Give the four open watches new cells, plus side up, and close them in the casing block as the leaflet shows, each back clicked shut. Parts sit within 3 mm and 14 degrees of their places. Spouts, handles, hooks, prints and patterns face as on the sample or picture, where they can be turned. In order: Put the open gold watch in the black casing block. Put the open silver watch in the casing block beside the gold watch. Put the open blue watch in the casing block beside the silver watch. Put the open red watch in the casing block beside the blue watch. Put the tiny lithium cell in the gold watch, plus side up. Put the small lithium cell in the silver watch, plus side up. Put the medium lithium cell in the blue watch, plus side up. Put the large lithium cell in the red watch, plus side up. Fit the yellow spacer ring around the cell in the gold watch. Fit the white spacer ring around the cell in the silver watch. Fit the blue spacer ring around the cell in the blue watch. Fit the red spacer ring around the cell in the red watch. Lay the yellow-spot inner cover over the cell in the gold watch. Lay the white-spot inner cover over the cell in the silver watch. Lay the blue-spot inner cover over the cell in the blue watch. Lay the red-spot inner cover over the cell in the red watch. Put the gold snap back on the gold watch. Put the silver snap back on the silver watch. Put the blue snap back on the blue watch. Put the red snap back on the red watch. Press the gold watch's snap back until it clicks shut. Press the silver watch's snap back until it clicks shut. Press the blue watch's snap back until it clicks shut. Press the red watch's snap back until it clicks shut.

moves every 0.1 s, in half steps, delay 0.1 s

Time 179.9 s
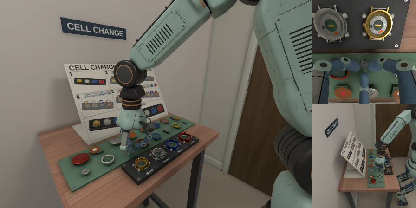C518 R483576353500600500403500475017t500484632i514508633m486508633e548460330

R500516500
hold
R500504500
hold
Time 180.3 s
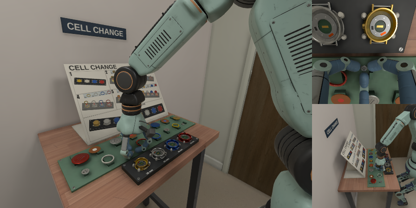C518 R483579353500600500403500475017t500484632i514508633m486508633e547461331

hold
Rt500505500i496498500m504497500
hold
Rt500505500i496498500m504497500
Rt500504500i496498500m504498500
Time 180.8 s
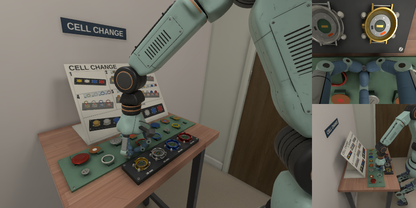C518 R483579353500600500403500475009t500488632i511506633m489506633e546461331

Rt500504500i496498500m504498500
Rt500500499i498499498m502499498
R500502500t500501498m503499497
R500498500
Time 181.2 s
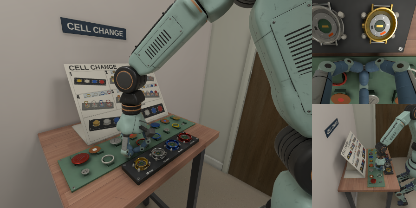C518 R483579353500600500403500475007t500489633i510506633m490505633e547461331

R500490500
R501472498m501499499
R504458493
R516454472
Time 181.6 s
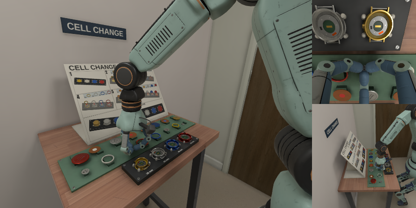C518 R483575353500600500403500475007t500489632i510506632m491506632e548460330

R527462451
R534478439
R534494439
R527508451
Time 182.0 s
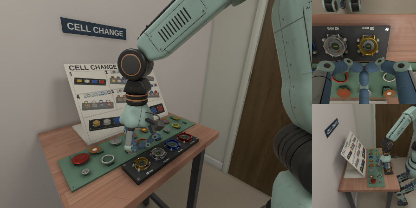C518 R489569342500600500403500475007t500489632i510506632m491506632e557456326

R518514466
R509512484
R502504497
hold
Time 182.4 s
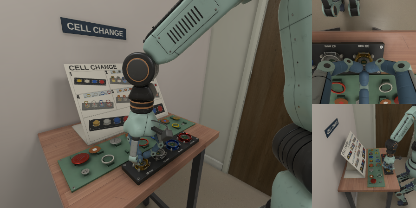C518 R493571336500600500403500475007t500489632i510506632m491506632e561455324

hold
R500508500
R500516500
R499516502
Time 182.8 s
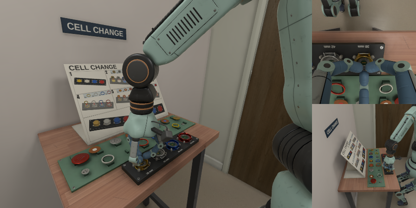C518 R493572336500600500403500475007t500489632i510506632m491506632e560455324

R500514500
hold
R500502500
hold
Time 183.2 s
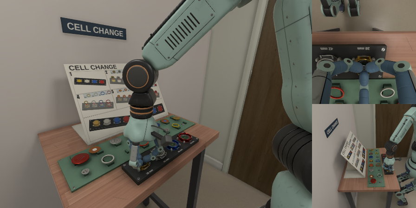C518 R493574336500600500403500475007t500489632i510506632m491506632e558455325

hold
Rt500501499i499498499
Ri500499500m500499500
Rt500499500i501501500m499501500
Rt500497500i503502500m497502500
Ri502502500m497502500
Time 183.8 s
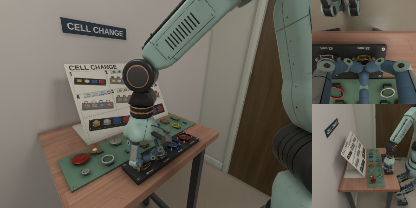C518 R493574336500600500403500475007t500489632i511506632m490505633e558455325

Rt500497500
hold
hold
hold
R502486504t500490501i509505500m491505500
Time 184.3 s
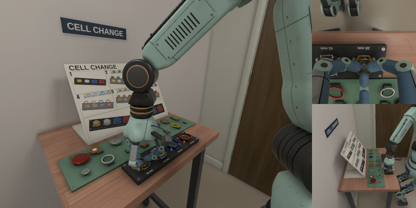C518 R493574336500600500403500475014t500485632i513508632m487507633e558455325

R507474509
R522472529t500493500
R537478552498500499500
R553486575496500495500
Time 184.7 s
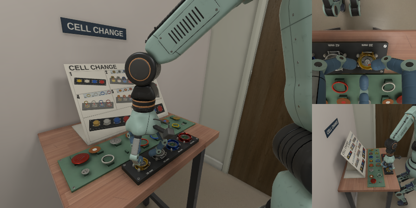C518 R495570339500600500403500475032t500476633i520512632m480512633e562454324

R562492592495500492500
R567496600495500492500
R572496603495500492500
R572496603493500491500
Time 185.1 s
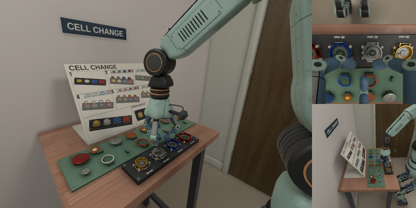C518 R507567358503600496403502475034t500475633i521513633m479512633e566454324

R571496604493500491500
R569496603496500491500
R572496603496500491500
R570498602496500491500
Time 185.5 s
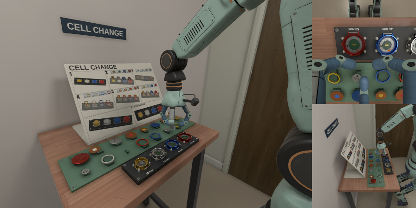C518 R523566380508599490403506475034t500475633i521513633m479512633e563455330

R568502598495500492500
R557518585495500492500
R543532565497500494500
R526540539499498495500
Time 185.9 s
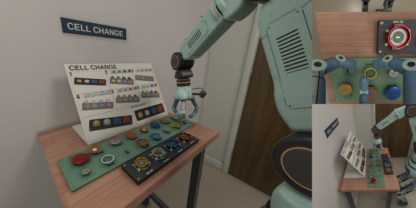C518 R537567400513598485404509475034t500475633i522513633m479512633e560460342

R511538516500498496500
R503522506499500497500
R501508503
hold
